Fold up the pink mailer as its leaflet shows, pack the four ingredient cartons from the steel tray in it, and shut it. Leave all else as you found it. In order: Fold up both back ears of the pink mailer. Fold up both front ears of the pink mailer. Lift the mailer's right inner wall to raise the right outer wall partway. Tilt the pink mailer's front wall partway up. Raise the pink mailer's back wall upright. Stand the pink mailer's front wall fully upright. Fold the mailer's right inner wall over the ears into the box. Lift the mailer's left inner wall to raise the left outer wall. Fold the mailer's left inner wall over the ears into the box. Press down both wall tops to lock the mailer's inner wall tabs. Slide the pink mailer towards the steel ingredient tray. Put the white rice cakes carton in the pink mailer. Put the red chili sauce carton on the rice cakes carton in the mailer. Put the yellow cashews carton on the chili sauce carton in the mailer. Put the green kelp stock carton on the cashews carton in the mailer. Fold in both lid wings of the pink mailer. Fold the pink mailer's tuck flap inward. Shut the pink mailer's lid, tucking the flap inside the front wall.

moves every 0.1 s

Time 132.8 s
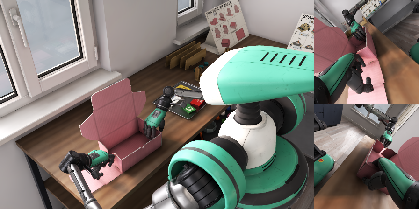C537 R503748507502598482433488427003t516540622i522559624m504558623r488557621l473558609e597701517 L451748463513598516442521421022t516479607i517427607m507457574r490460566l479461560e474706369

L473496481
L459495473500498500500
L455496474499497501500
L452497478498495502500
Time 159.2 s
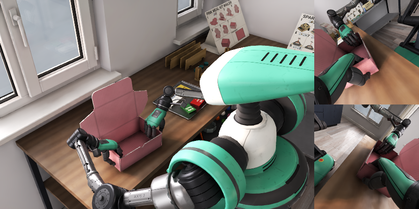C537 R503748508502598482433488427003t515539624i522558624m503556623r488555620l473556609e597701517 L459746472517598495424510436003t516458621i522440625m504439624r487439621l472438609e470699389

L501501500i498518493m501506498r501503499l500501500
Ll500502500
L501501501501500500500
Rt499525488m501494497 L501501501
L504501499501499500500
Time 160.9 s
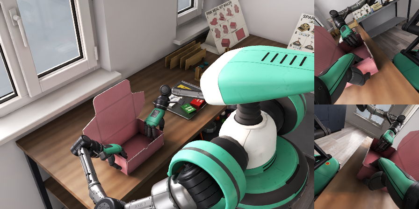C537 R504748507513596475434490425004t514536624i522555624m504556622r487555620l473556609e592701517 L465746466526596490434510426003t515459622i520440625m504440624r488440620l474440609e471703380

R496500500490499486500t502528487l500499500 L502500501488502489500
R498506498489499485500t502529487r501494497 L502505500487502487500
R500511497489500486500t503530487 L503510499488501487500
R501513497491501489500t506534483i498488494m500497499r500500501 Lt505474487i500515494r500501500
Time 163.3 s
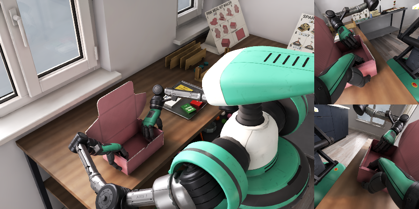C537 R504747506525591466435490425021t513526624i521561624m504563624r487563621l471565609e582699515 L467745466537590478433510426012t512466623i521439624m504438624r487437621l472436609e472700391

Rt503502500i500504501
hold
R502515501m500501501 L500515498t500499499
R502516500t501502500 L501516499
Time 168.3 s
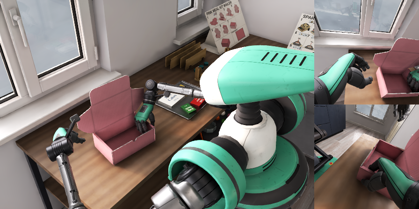C537 R495746515524594475434496425003t516533624i520552625m506551624r487549621l473548609e572694513 L429701463538569562584503445025t515473624i521433625m504433625r487432622l472430609e469688346

L496498501502488495500
L498499500501496498500
hold
L500500500
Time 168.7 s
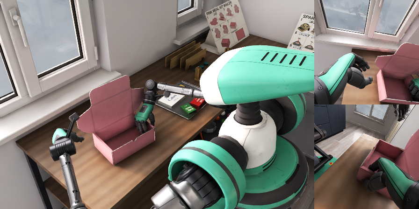C537 R495746515524594475433496425003t516533624i520552625m506551624r488549621l473547609e572694513 L428701463536567565587501451025t515473624i521433625m504433625r487432622l472430609e469688345

B500498500
B500489500
B500475500
Rt500532486m499491495 B500460500
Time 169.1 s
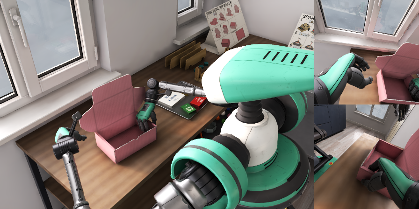C537 R498746519524594475434497425003t516533624i520552625m506551624r488549621l473547609e575694517 L431701467536566565587500451025t515473624i521433625m504433625r487432622l472430609e472688348

B500449500
B500443499
B500442500
B500446500
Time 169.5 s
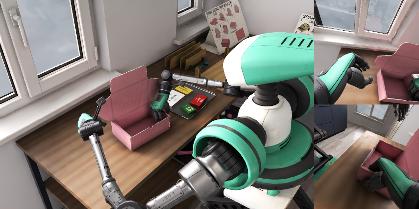C537 R513746536523594474433496426003t515533624i519552625m503551624r488549621l473547609e590694534 L446700484536567565587501451025t515473624i521433625m504433625r487432622l472430609e487688365

R499500499500500500500 B500454500
B500467499
R499500498 B500482500
hold
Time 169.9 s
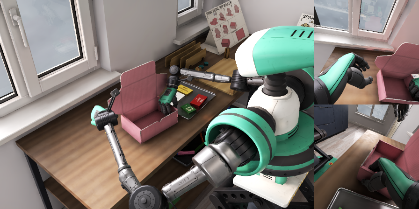C537 R523746547523594474433496426003t515533624i519552625m503551624r488549621l473547609e600694545 L457700496536567565587501451025t515473624i521433625m504433625r487432622l472430609e497688376

hold
hold
hold
hold
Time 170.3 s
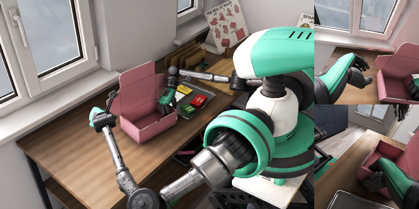C537 R522746546523594474433496425003t515533624i519552625m503551624r488549621l473547609e600694545 L455701494536567565587501451025t515473624i521433625m504433625r487432622l472430609e497688376

Rt499532486i500479490
hold
hold
hold
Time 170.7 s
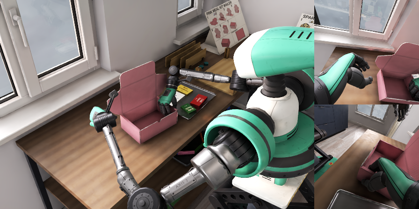C537 R522746546523594474433496426003t515533624i520552625m503550624r488549621l473547609e600694545 L456701494536567565587501451025t515473624i521433625m504433625r487432622l472430609e497688376

hold
Rt499524491i500484493m501493497r500498499
Rt499509498i500494498m500498499r500499500
Rt500499500i500501500m500501500r500501500l500501500
Rt500499500l500502500
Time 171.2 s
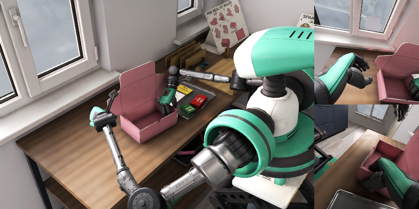C537 R522746546523594474433496426006t516531625i520553626m503552625r488549621l473548609e600694545 L456701494536567565587501451025t515473624i521433625m504433625r487432622l472430609e497688376

Rt500499500i499502500m500502500r500502500l500503500
Rt500499500i499502500m500503500r500503500l500503500
Rt499496499i500507499m500508500r500508500l498507500
Rt499490499i501514500m500512500r500516501l499516501
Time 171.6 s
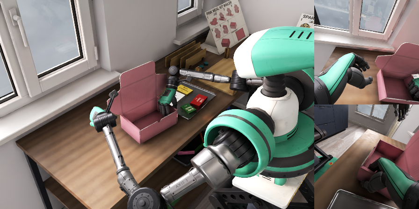C537 R522746546523594474433496425015t515528624i520558625m503558625r488556621l472554609e600694545 L456701494536567565587501451025t515473624i521433625m504433625r487432622l472430609e497688376

R500499500t500494500i501512500m500512501r500513500
Rt500499500i501506500r500509500l500509500
R501495500500500501500i501502500m501504500r500505500l501507499
R502472500501501506500t500496500i500506500m501507500r500508500l501510500
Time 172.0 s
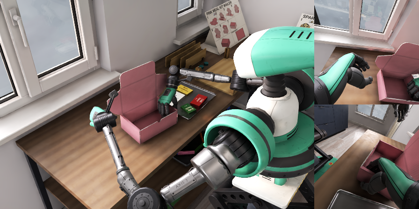C537 R522745546522594474433496425029t515524624i521568625m504568625r488568622l472569609e600694545 L456701494536567565587500451025t515473624i521433625m504433625r487432622l472430609e497688376

R504448502503501512500t500489500i500512500m500512500r500511500l500514500
R510440509503501514500t500485500i500516500m500516500r500512500l500517500
R518447519502501512500t500483500i500517500m500517500r500515500l501513499
R527463536t500483500i500517500m500517500r500517500l501512497
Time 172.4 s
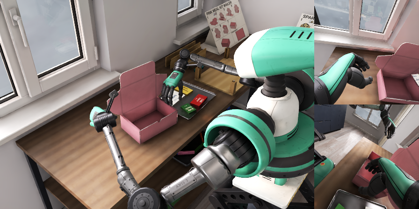C537 R527722552505598478434487426067t515506624i521588626m504588626r488586622l473588609e613692551 L456701494536567565587501451025t515473624i521433625m504433625r487432622l472430609e497688376

R534479550500502502500t500483500i500516500m500517500r500516499l500512496e521484513
R536489557501509500500t500485499i500514499m500515500r500514500l499511495
R534493557502519499500l499508496
R525497547503528499500r500507500l500505497
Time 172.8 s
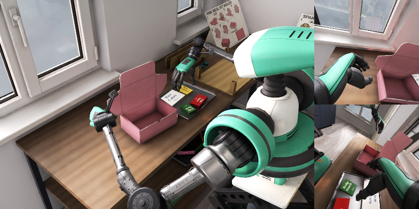C537 R541718575501598479421488440096t515489623i521604625m504605626r487603622l472601604e624687556 L456701495536567565587500451025t515473624i521433625m504433625r487432622l472430609e497688376

R516501537505534499500l500501500
R511503530505537498500
R510503529505538498500l500501500
R509503529505538499500e536492499
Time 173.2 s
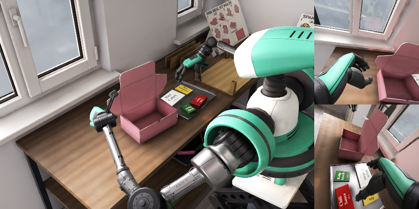C537 R545719586495599486402493481096t515489623i521604625m504605626r487606622l472602603e640687556 L456701494536567565587501451025t515473624i521433625m504433625r487432622l472430609e497688376

R509503529505538499500e532489499
R509504528505537499500
R508505528505537499500
R508504528505538499500
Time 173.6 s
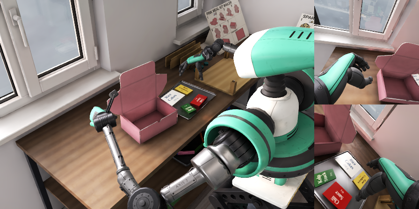C537 R549721600492600499409493540096t515489623i521604625m504605626r487606622l472603603e650683555 L456701494536567565587501451025t515473624i521433625m504433625r487432622l472430609e497688376

R508504527505536499500
R505502518504523500500
hold
hold
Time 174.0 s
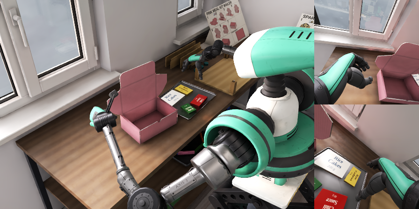C537 R551722607493600505423491563096t515489623i521604625m504605626r487606622l472603603e651682555 L456701494536567565587501451025t515473624i521433625m504433625r487432622l472430609e497688376

hold
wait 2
R482508487499499499500i500499500r500498500l500499500
R463517475499498500500t500505502i500498501m500499500
R453522468500497500500t500501501i500501500
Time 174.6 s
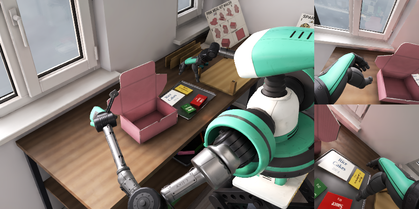C537 R544725602493600504421492561096t515490624i521600626m504605626r487604622l473600605e646686555 L456700494536567565587501451025t515473624i521433625m504433625r487432622l472430609e497688376

R454521469500497500500t500502501i500501500
R456522470500497500500t500499500i500501500m500498500
R460525473500497500500l499504498
R475534483
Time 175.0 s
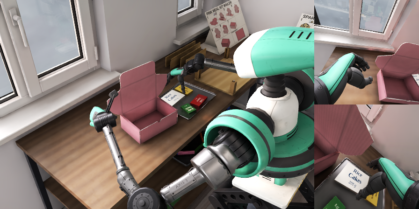C537 R525735590494600504419493558096t515491624i521602626m504603626r487604622l473599605e631694553 L456701494536567565587501451025t515473624i521433625m504433625r487432622l472430609e497688376

R491540494
R500537500
R501526501e500505496
R501514500
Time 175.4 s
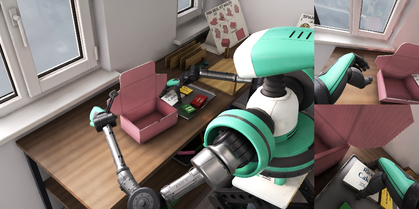C537 R523749588494600504418493557096t515491624i521601626m504603626r487604622l473601604e629699550 L456701495536567565587501451025t515473624i521433625m504433625r487432622l472430609e497688376

hold
hold
Rt500505501i501500500m500498500r500498500l500497501
Rt500510501i500494500m500492500r500492500l500496502
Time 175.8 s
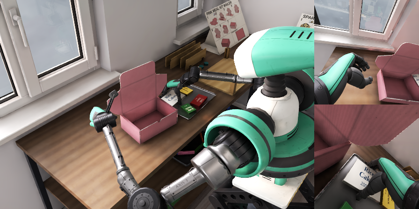C537 R523750588493600504418492557096t515491624i521601626m504603626r488603622l473600605e629698550 L456701494536567565587501451025t515473624i521433625m504433625r487432622l472430609e497688376

Rt500507501i500491500m500489500r500489500l500495502
Rt500507501i500504499m500496500r500495500l499497502
Rt500503501i500505500m500501500r500496500
Rt500509502i500499500m500501500r500500499
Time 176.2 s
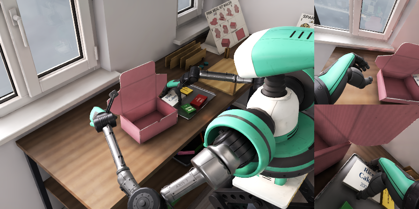C537 R523750588494600503418493557092t515492624i521602625m504596626r487595622l472593608e629698550 L456701494536567565587501451025t515473624i521433625m504433625r487432622l472430609e497688376

Rt501513502i500492501m500498500r500499500
Rt501516502i500492501m500497500r500498500
Ri500496500r500497501
Rm500497500
R500500501t500514502
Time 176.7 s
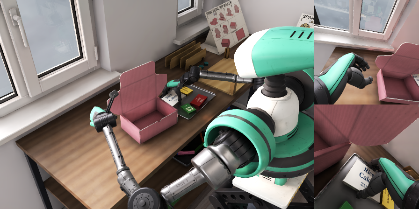C537 R523750588494600503418493557086t515495624i521596626m504595626r487595622l472593608e628698550 L456701494536567565587501451025t515473624i521433625m504433625r487432622l472430609e497688376

R500489501i500496501m500497500
R500477501
R499467500i500495501m500496500
R500468499i500494501
